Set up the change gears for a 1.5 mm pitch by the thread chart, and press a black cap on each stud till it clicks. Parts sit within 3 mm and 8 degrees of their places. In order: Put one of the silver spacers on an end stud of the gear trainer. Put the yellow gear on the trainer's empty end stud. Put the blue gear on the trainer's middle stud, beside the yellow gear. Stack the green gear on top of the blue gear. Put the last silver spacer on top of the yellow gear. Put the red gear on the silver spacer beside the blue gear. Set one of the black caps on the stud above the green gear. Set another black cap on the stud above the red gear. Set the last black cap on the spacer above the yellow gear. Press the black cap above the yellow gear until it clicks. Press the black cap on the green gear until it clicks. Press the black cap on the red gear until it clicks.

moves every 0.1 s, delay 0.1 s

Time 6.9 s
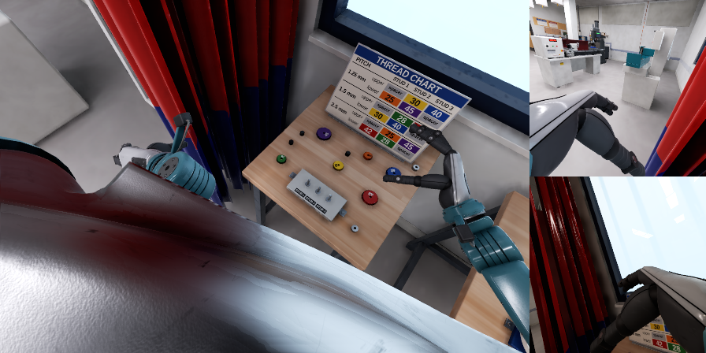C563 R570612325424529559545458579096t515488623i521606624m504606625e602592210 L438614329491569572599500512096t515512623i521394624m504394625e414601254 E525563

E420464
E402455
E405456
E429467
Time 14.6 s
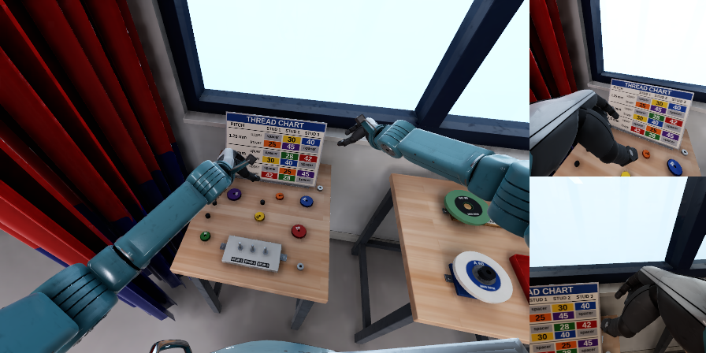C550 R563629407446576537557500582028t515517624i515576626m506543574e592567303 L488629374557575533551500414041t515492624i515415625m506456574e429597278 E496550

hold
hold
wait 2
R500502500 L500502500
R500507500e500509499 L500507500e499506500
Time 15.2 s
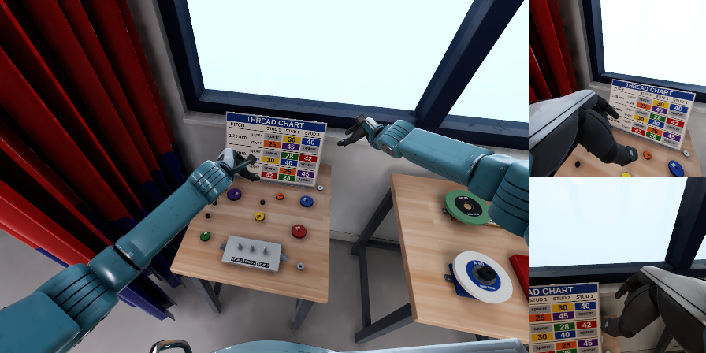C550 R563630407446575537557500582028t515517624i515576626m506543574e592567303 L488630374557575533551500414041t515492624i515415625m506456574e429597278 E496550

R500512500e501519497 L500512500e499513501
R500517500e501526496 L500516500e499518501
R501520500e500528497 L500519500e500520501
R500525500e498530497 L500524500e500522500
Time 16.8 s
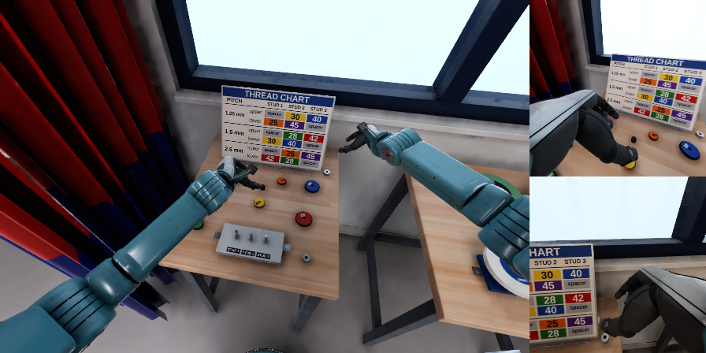C550 R564632401446576537557501582028t515517624i515576626m506543574e592578294 L489632368557576533551499414041t515492624i515415625m506456574e429600273 E496550

R500521500e501527499 L500521500e498523501
R500521500e501527499 L500521500e499523501
R500522500e501527499 L500521500e499523501
R500521500e501527499 L500521500e498523501
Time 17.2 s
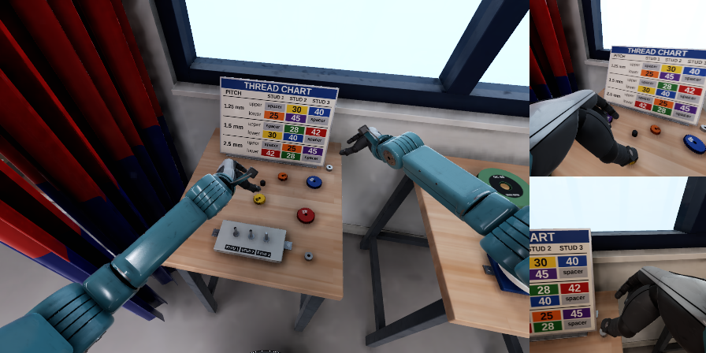C550 R564632398446576537557501582028t515517624i515576626m506543574e593581291 L489632365557576533551499414041t515492624i515415625m506456574e428601271 E496550

R500521501e501527499 L500521500e499523501
R500521500e500528499 L500521500e499524501
R500520500e501528498 L500520500e498523501
R500520500e500528498 L500520500e498523502
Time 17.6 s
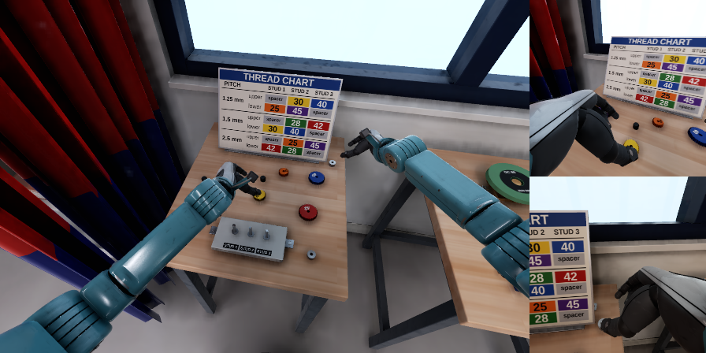C550 R564631395446576537557501582028t515517624i515576626m506543574e594582287 L489631362557576533551499414041t515492624i515415625m506456574e428600268 E496550

R500520500e500529498 L500520500e499523501
R499518500e500529498 L500518500e498523502
R500513500501500500500e502527498 L500514500e497523503
R500509500e500522498 L500509500501500500500e498516503
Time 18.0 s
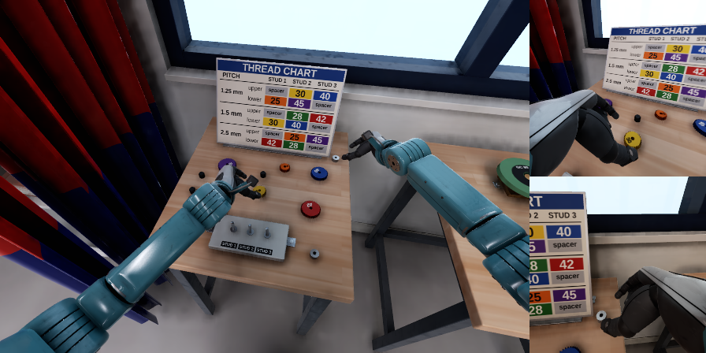C550 R564629392446576537557500582028t515517624i515576626m506543574e594585283 L489629359557576533551499414041t515492624i515415625m506456574e427601266 E496550

Re497513498 L500504500e499508501
hold
hold
hold
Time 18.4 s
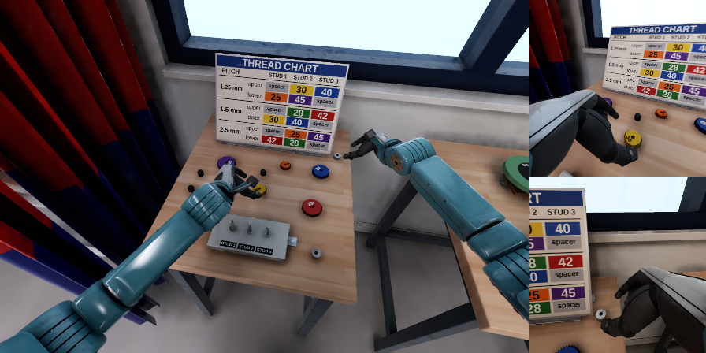C550 R564628392446575537557500582028t515517624i515576626m506543574e593588282 L489628359557575534551500414041t515492624i515415625m506456574e427602266 E496550

R500501500
R500501500t500501500i500498500
R497507503t500502500
R493516508t501506499i501494499m500500498
R490521510t500503500i500497500m500501500
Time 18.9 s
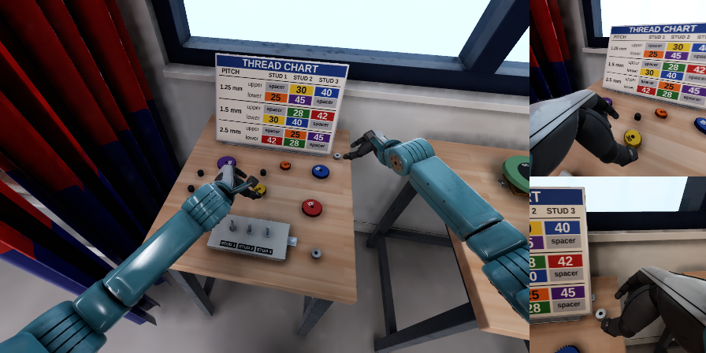C550 R563631392446576537557500582026t515518624i515575626m506543574e591588284 L489629359557575533551500414041t515492624i515415625m506456574e427602266 E496550

R490520509t500504500i500495500m500500501
R492516507m500500501 L500500500
R493512506t500503501i500495500
R495508504t500503500i500495500
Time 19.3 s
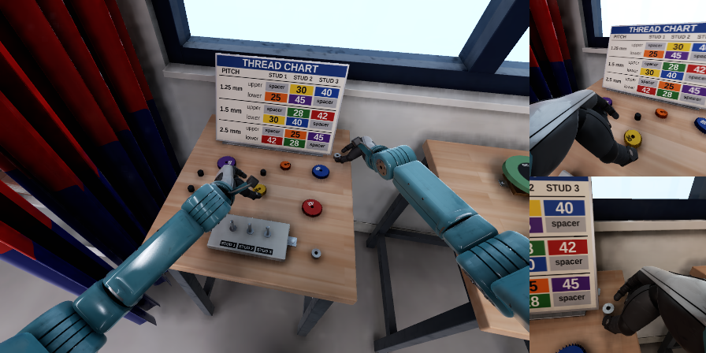C550 R560638396446575537557500582019t515523624i516570625m506544574e584588288 L489629359557575533551500414041t515492624i515415625m506456574e427602266 E496550

Rt500504500i500495500
R500501500t500505500i500495500
Ri500495500
Rt499504500i500495500
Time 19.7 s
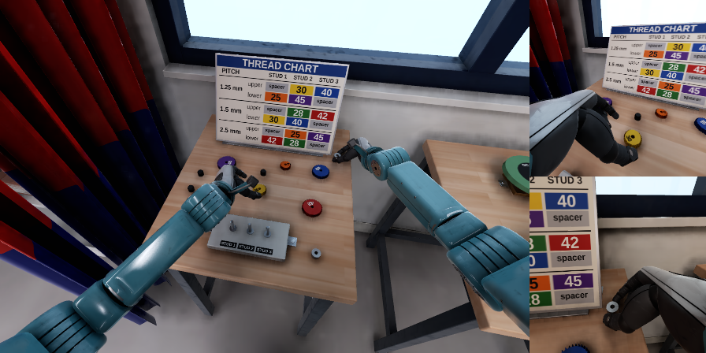C550 R559639397446575537557500582011t516527624i516564626m506544574e583588289 L489629359557575533551500414041t515492624i515415625m506456574e427602266 E496550

Rt499505500i500495500
Rt499503499i500497499
Rt500507498i501494498m500500498
Rt500509497i501491497m500500497
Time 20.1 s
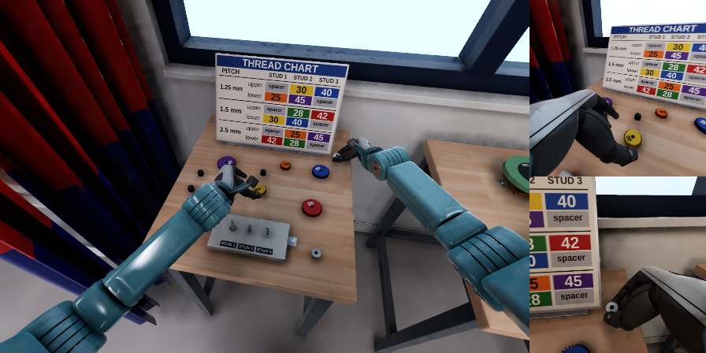C550 R559639397446575537557500582009t516528625i515561626m506544574e583588289 L489629359557575533551500414041t515492624i515415625m506456574e427602266 E496550

Rt500507498i501494498m500500497
Rt500504499i501496499m500500497
Rm500500497
Rm500500497
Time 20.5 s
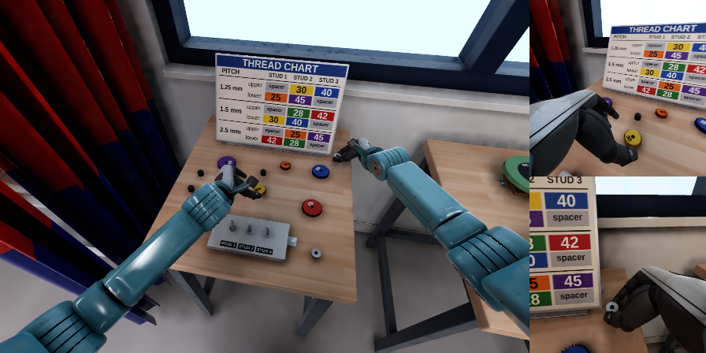C550 R559640397446575537557500582009t516529624i516561626m506544571e583588289 L489629359557575533551500414041t515492624i515415625m506456574e427602266 E496550

R500501501m500500497
hold
Rt499505499i500495498
Rt499507498i500494498m500500498
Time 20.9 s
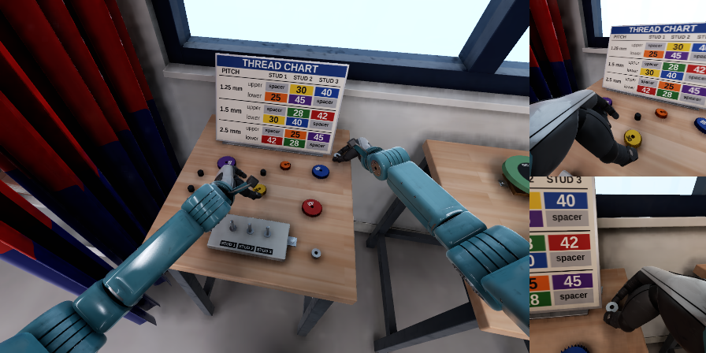C550 R559640397446575537557500582009t516528624i516561626m506544567e583588289 L489629359557575533551500414041t515492624i515415625m506456574e427602266 E496550

Rt500508498i501493498
R500498500t500509498i501492498m500500497
R498488498t500510497i502491497
R494478493t500508498i501493498m500501498
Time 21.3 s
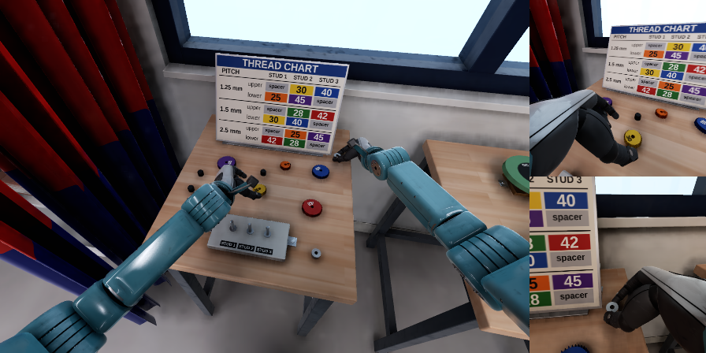C550 R559639397446576537557500582008t516529624i516561625m506544565e584588288 L489629359557575533551500414041t515492624i515415625m506456574e427602266 E496550

R486474482t499504499i500496499
R477477472i500497499m500500501
R471485465t500505499i501495498
R468491461t501506499i501494498
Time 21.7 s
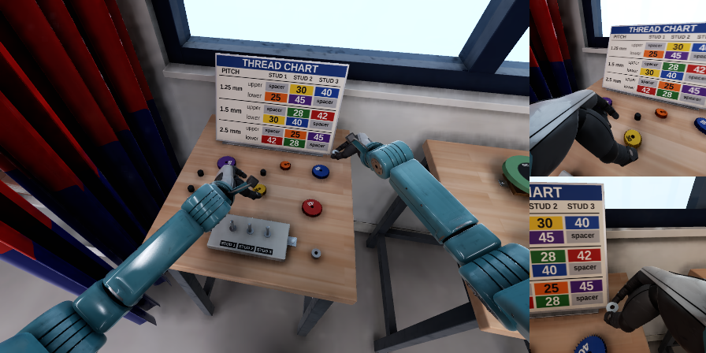C550 R551629388446576538557500582009t515529624i515561625m506545564e587594279 L489629359557575533551500414041t515492624i515415625m506456574e427602266 E496550

R467494459t501507499i501493498
R467494459t501508498i501492498m500500499e497514476
R466495460t500509498i501491498e495513478
R466495460t500510497i501491497m500501498e491513478
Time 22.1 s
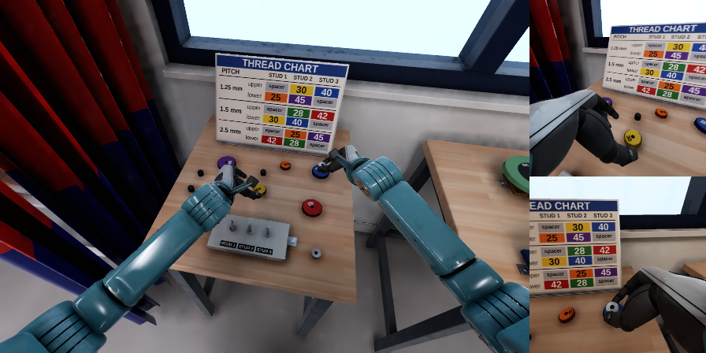C550 R538626370446576538557500582008t516529624i516561625m506544564e586601268 L489629359557575533551500414041t515492624i515415625m506456574e427602266 E496550

R466495460e488513478
R467494460t501511497i502490497e487512478
R467495460e485512479
R467495460e483511479
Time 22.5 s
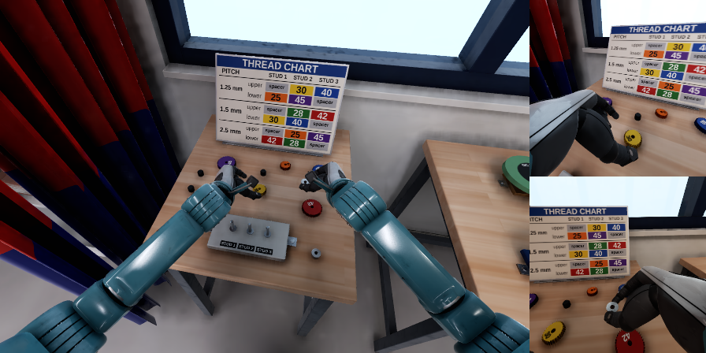C550 R523624353446575538557500582008t516530624i516561625m506545563e580606259 L489629359557575533551500414041t515492624i515415625m506456574e427602266 E496550

R467495460e481510479
R467495460t501508499i501492498e480509479
R469498462t500505499i500495499m500500501e481507479
R473501467t500504499m500499502e483505481
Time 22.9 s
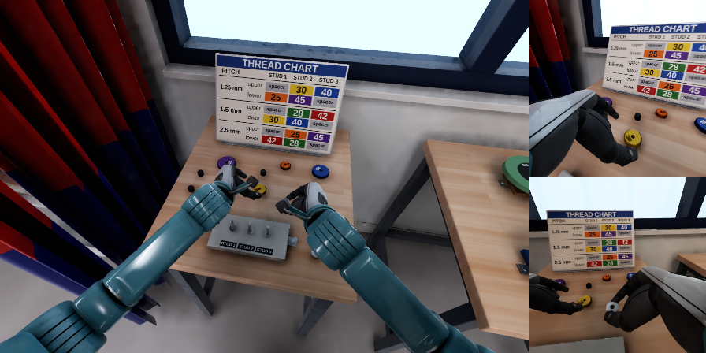C550 R509622336446575538557500582009t516529624i516561625m506545563e571610249 L489629359557575533551500414041t515492624i515415625m506456574e427602266 E496550

R481506477m500499503e490503486
R489509487e499501495
R495507495m500500502e503500500
hold
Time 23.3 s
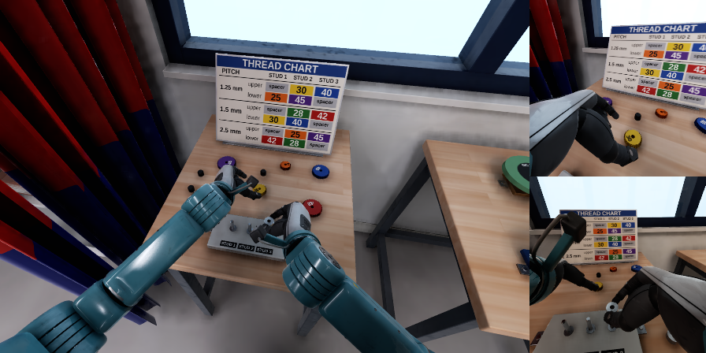C550 R502624327446576537557500582009t516529624i515561626m507544565e569611246 L489629359557575533551500414041t515492624i515415625m506456574e427602266 E496550

hold
R500500500
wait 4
R500503500
R500505500
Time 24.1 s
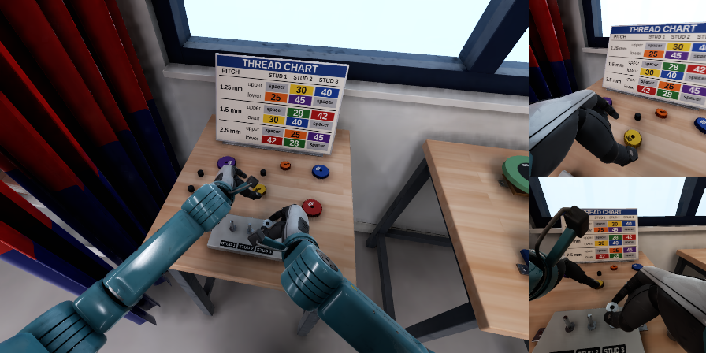C550 R502625327446576537557500582009t516529624i515561626m507544566e569611246 L489629359557575533551500414041t515492624i515415625m506456574e427602266 E496550

R501506500
R500505500
R500505500
R500506500
